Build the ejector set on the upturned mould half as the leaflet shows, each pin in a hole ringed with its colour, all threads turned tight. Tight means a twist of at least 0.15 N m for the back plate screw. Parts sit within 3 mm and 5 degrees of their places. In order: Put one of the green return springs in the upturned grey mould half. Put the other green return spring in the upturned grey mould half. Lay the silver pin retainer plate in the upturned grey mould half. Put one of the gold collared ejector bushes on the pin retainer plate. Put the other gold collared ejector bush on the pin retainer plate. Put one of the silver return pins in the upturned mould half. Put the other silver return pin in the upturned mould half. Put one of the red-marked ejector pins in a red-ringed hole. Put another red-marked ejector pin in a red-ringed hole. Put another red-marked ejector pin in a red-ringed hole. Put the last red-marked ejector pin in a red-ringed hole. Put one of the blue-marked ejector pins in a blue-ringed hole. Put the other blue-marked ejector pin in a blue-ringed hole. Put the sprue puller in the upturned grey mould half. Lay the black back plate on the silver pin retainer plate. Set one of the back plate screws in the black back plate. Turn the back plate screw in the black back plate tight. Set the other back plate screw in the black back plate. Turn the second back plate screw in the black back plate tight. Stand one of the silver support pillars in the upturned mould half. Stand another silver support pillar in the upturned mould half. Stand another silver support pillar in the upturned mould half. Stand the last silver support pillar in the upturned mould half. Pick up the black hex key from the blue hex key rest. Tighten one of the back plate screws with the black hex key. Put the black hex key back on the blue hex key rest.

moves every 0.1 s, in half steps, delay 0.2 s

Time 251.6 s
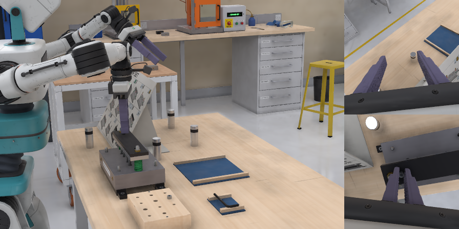C515 R458625657501600500498500400012e446551583 L487579738572564474467500406072e389569802

R498500498500546500500
R496500498500586502500e496486500
R496500496500604502500
R496500498500606500500
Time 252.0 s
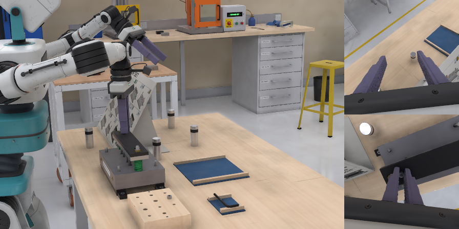C515 R458625656501600500465500406012e445549583 L487579738572564474467500406072e389569802

R494500498500606500500e492478500
R494500500502608500500
R494500502502608500500
R494500500500606500500
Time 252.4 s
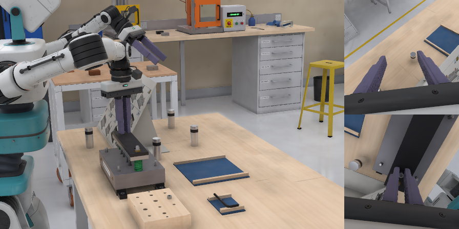C515 R457625655501600499412500453011e444546583 L487579738572564474467500406072e389569802

R496500502500606500500e492476506
R496500500500608500500
R496500502500608500500
R496500502500600500500
